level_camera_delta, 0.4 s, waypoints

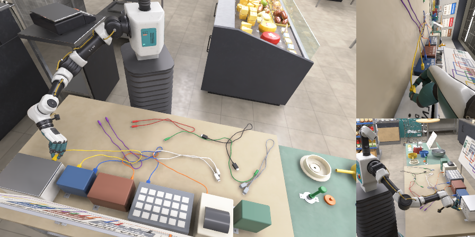R -532 858 473, -14 71 -69, 98 0 -20, 4, tips 16 33 124, 16 60 126, 6 45 62, -10 43 55, -22 42 50. Base. Camera 910, 5 75 66, 100 -7 0

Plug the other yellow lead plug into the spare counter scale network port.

R500500487500500500496t500512497i502485495m500500500r500500500l500500500 B500500500
